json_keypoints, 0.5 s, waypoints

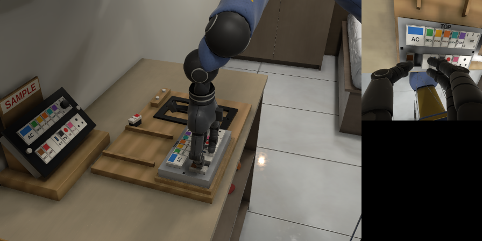R 675 103 105, -2 -15 -99, -16 -98 15, 32, tips 0 -32 179, 15 23 178, -15 23 178. Base. Camera 587 877 697, 16 -83 -54, -98 -18 -1
{"arm": {"points": [678.0, 121.2, 223.3, 679.5, 128.6, 100.8, 671.4, 77.8, 108.7], "thumb": [0.0, -31.9, 179.2], "index": [15.2, 22.6, 178.2], "middle": [-15.2, 22.9, 178.0]}, "base": [0.0, 0.0, 0.000]}

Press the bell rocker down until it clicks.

{"arm": {"points": [676.1, 124.1, 206.7, 677.2, 129.9, 84.2, 669.4, 80.9, 92.2], "thumb": [0.0, -29.5, 177.8], "index": [15.2, 21.8, 178.1], "middle": [-15.2, 22.4, 177.9]}, "base": [0.0, 0.1, 0.000]}
